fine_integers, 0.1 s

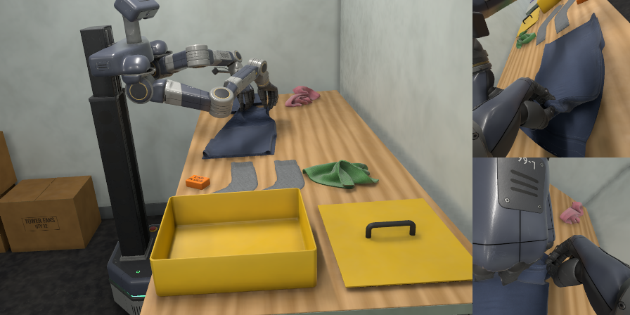R 553 138 90, 0 0 -100, 38 92 0, 0, tips 16 51 119, 21 60 126, 3 57 125, -13 51 122, -28 54 109. L 446 145 91, 0 0 -100, -37 93 0, 0, tips 12 -51 119, 23 -58 126, 3 -58 126, -12 -51 122, -28 -53 109. Base. Camera 483 -1811 639, -4 93 -38, 100 1 -8
55318,13765,8962,-6078,-30789,4,0,1576,5052,11912,2090,5982,12597,331,5675,12500,-1262,5138,12158,-2779,5353,10943,44637,14541,9063,-5858,30860,-75,0,1235,-5087,11948,2273,-5835,12600,293,-5802,12592,-1218,-5112,12166,-2775,-5263,10940,0,0,0

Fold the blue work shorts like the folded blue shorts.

55324,13962,8778,-6081,-30797,25,0,2064,7561,10245,1963,3412,11423,462,4511,11883,-1257,5174,12143,-2772,5348,10944,44634,14731,8882,-5920,30849,-77,0,2023,-7817,10128,1954,-3214,11384,456,-4430,11896,-1203,-5105,12122,-2768,-5259,10940,0,0,0
